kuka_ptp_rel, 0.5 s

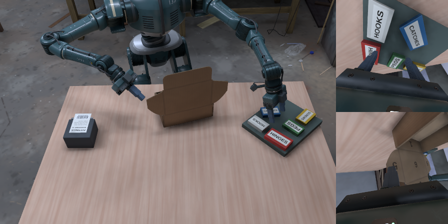R joints 74 72 -81 122 74 -32 11, 493 -187 959, 60 57 -57, -68 73 1, 0. L joints 79 27 -73 37 62 -76 44, 685 357 868, 27 16 -95, -55 84 -1, 77. Torso joints 345. Base. Camera 1497 -273 1896, -68 13 -72, 25 97 -6

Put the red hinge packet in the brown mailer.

R: PTP_REL {A1 0.05, A2 0.60, A3 0.14, A4 0.85, A5 -0.40, A6 0.03, A7 0.46}
R: GRIP(0.1)
L: PTP_REL {A1 -0.12, A2 1.39, A3 -0.01, A4 2.85, A5 -0.13, A6 -0.62, A7 1.31}
SET_base({forward 64.2, left 6.3, turn_left -3.38})
